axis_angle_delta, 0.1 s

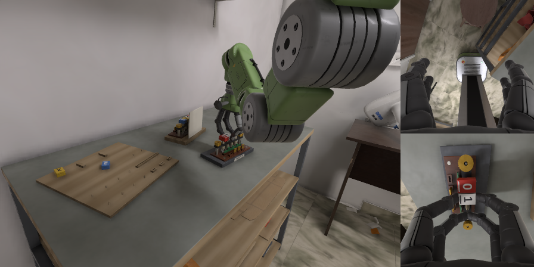R 180 -607 80, -3 -5 -100, 82 -58 0, 21, tips 18 -18 145, 18 19 145, -18 5 141, -18 -5 141. L 452 81 190, 0 0 -100, 0 -100 0, 126, tips 18 74 147, 18 -74 147, -18 -74 147, -18 74 147. Base. Camera 190 102 357, 13 -92 -37, -99 -16 6

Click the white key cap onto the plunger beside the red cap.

right position: -0.1 0.1 -0.8; rotation: 0.57 0.82 -0.04 0.4; gripper: 0.6; thumb: 0.0 3.1 -1.6; index: 0.0 -4.3 -2.6; middle: 0.0 -2.8 -1.8; ring: 0.0 2.7 -1.8
left position: 0.0 -0.1 0.0; rotation: 0.82 -0.58 -0.04 0.1
base: 0.0 0.0 0.0
